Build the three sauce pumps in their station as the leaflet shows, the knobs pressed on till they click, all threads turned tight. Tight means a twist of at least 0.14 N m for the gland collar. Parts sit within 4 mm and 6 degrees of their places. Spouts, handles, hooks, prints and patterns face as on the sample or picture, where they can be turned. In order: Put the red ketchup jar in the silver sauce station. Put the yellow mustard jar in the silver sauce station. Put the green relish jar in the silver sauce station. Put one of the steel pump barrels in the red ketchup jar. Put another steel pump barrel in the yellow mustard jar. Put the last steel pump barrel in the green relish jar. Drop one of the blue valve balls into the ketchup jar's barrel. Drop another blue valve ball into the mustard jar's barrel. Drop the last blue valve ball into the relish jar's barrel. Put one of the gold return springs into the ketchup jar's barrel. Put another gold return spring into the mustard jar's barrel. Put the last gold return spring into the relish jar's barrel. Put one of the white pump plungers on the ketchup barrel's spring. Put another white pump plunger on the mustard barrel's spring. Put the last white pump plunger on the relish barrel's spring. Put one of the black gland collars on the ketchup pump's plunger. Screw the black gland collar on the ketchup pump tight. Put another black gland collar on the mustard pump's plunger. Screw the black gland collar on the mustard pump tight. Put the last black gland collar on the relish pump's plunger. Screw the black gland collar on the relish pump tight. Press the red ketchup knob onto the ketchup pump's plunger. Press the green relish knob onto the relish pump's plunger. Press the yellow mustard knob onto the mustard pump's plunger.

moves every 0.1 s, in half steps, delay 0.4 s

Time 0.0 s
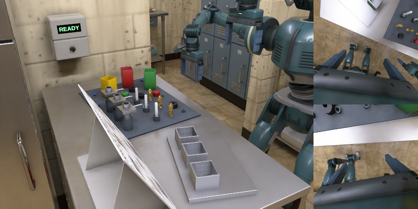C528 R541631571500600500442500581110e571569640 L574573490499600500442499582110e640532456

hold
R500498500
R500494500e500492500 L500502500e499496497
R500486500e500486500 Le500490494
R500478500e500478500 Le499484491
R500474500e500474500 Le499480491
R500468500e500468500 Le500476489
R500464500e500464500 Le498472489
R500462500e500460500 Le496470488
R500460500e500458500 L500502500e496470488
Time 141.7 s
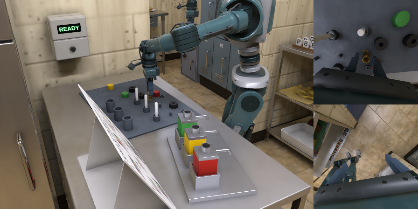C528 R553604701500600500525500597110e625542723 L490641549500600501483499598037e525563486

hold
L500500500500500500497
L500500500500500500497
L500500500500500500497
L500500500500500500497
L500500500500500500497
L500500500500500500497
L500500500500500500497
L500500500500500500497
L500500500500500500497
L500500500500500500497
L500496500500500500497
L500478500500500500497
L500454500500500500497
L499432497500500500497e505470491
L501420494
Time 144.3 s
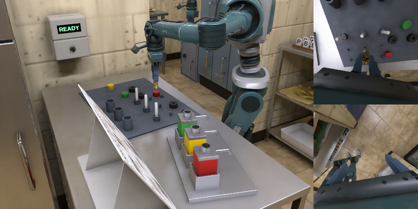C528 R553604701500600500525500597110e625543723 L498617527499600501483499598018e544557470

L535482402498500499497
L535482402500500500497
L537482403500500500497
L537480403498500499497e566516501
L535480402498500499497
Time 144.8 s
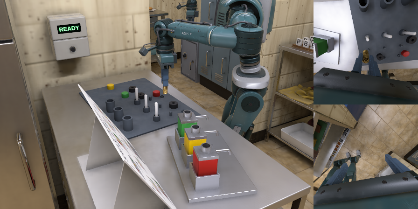C528 R553604701500600500525500597110e625543723 L508611501499600501483499599018e569559461

L535482402
L534482404
L533484410498500499497e538508506
L527494428498502499497
L519504451
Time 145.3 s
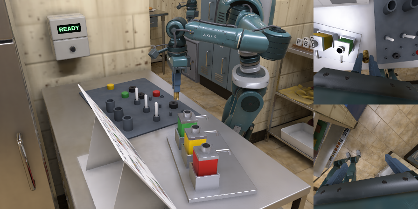C528 R553604701500600500525500597110e625542723 L517606474499600501484499599018e589563460

L508504474
hold
hold
hold
L500502500
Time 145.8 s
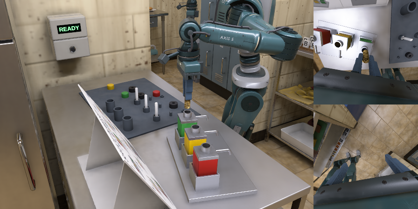C528 R553604701500600500525500597110e625542723 L524605456499600501485499599018e598564461

L500504500
L502506501
L502508501
L500510500500500500497
L500512500500500500497
L500512500500500500497
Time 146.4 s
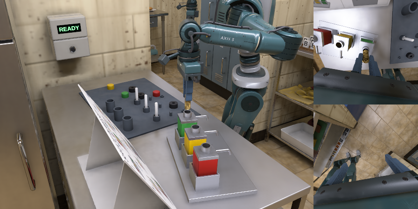C528 R553604701500600500525500597110e625542723 L524605455499600500485500599018e598564461

L500512500500500500497
L500512500500500500497
L500512500500500500497
L500510500500500500497
L500510500500500500497
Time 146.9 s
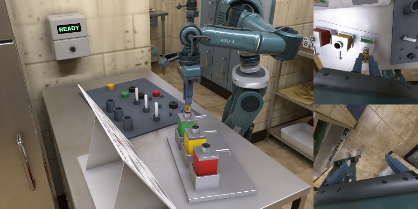C528 R553604701500600500525500597110e625542723 L524608455499600500485500599018e599564461

L502512501500500500497
L502512501500500500497
L500512500500500500497
L500512500500500500497
L500512500500500500497
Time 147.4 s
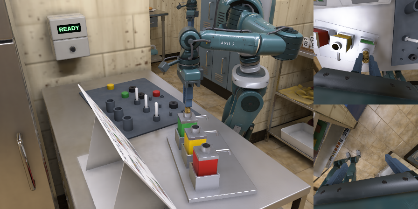C528 R553604701500600500525500597110e625542723 L524611455499600500485500599018e599564461

L500510500500500500497e502508501
L500510500500500500497
L500512500
L500512500500500500497
L500506500500500500497
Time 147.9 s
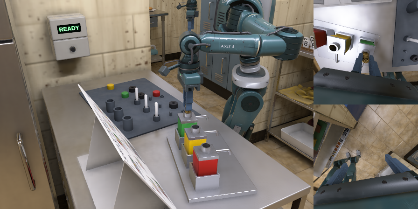C528 R553604701500600500525500597110e625542723 L524614455499600500485500599018e600564461

L500502500500500500497
L500500500500500500497
L500500500500500500497
L500498500500500500508
hold
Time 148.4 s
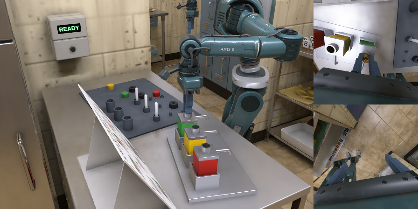C528 R553604701500600500525500597110e625542723 L524617455499600500485500599018e600565461

hold
hold
hold
hold
L490490517
L479480537500500500503
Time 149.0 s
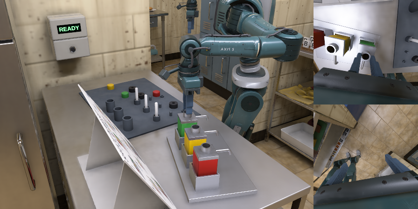C528 R553604701500600500525500597110e625542723 L524617455499600500484500599026e600565461

L464480560
L453490579500498500500
L447508589
L449524590e433498496
L450532589502498501500
L448536588
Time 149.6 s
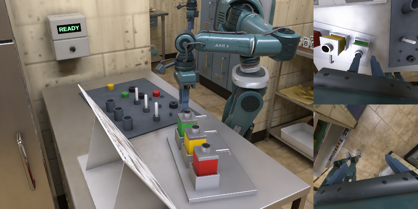C528 R553604701500600500525500597110e625542723 L520614463499600500484500599029e596564460

L452540585
L452538581
L461530565
L473520547502498501500
L486510524
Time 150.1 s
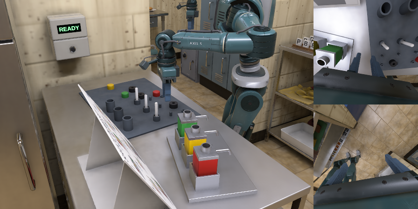C528 R553604701500600500525500597110e625542723 L506619486499600500483500598029e577561460

hold
L500500500
hold
hold
hold
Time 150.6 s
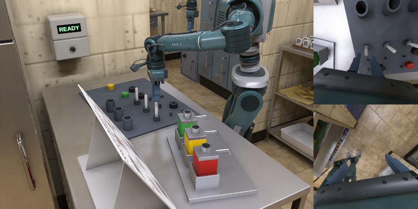C528 R553604701500600500525500597110e625542723 L497626502499600501482499598029e561558463

Re501508498 L500516500e497512501
L500534500
L500546500
L500546500
L500540500
L500526500
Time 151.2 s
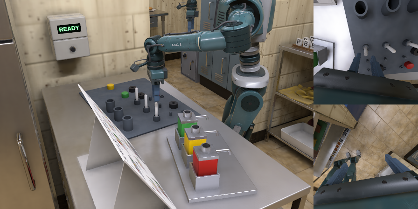C528 R553604701500600500525500597110e625542723 L497628502499600501482499598029e561559463

L500512500
hold
hold
L500500500500500500479
hold
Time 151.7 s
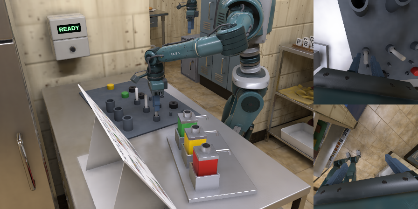C528 R553604701500600500525500597110e625543723 L497638502499600501482499598029e558560463

hold
hold
hold
hold
L500500500500500500497
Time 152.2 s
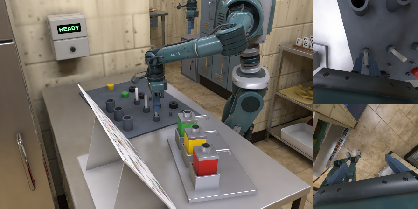C528 R553604701500600500525500597110e625543723 L497638502499600501482499598014e558560463

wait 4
L500478500
L501454498
L503432490
L507420476
L516422452
L525432431
L529440420e563514490
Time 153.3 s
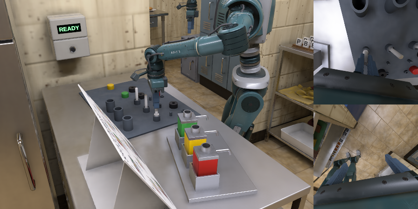C528 R553604701500600500525500597110e625543723 L497634502499600501482499598011e560560463

L530444416e557518493
L530446416e550520496
L531446417498502499500
L532448415
L532450412
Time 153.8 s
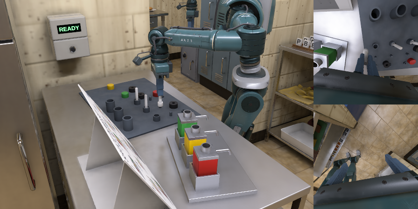C528 R553604701500600500525500597110e625543723 L502615488498600501482499598011e573561460

L533460410e528494500
L535472407e531476499
L537490403e535464499
L536504401
L536510401
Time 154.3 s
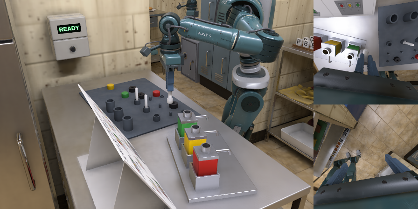C528 R553604701500600500525500597110e625543723 L511600465498600501483499599011e584565460

L536512401497502501500
L536512401
L536512401
L535512402
L534512409
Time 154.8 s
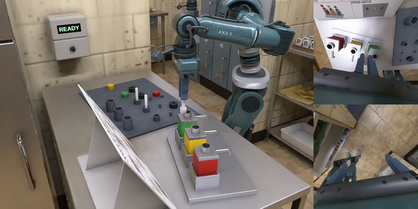C528 R553604701500600500525500597110e625543723 L520598439498600501483499599011e591559460

L525510427
L518506448
L509502473
hold
L498500499500502500500
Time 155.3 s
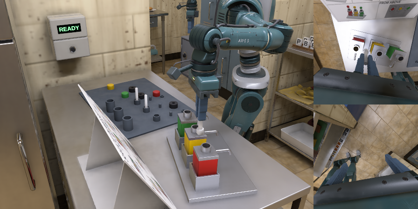C528 R553604701500600500525500597110e625543723 L530601413498600500484499599011e589558459

hold
hold
L499502502
L499504502
L497506501
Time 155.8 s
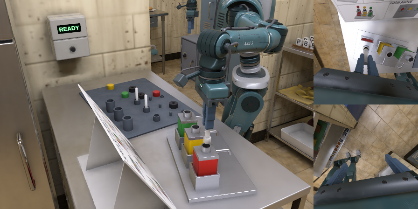C528 R553604701500600500525500597110e625543723 L533602406498600500484500599011e586557459

L497508501
L498510499
L500512500
L500512500
L500512500
